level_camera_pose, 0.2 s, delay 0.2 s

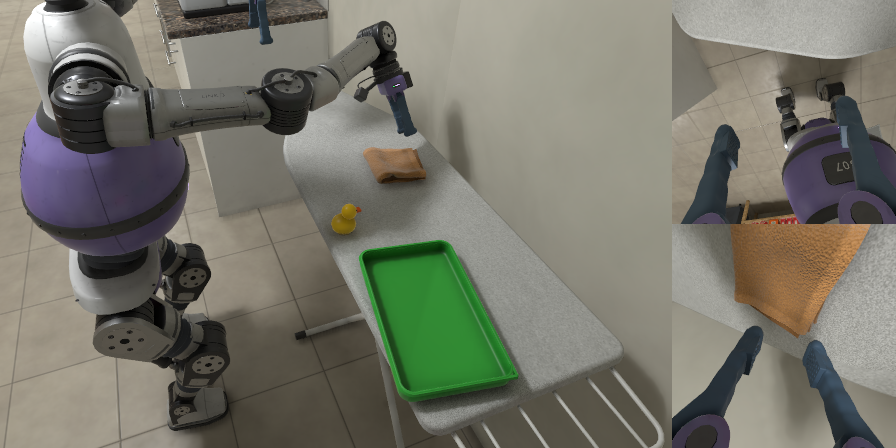R 168 602 999, 36 86 -36, -14 43 89, 44. L -182 431 1158, 0 100 0, 36 0 -93, 100. Camera 1563, 0 68 74, 100 0 0
R542650500536586464486543589044 L455608539500600500536500407100

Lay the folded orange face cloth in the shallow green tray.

R544653485514598486479516596044
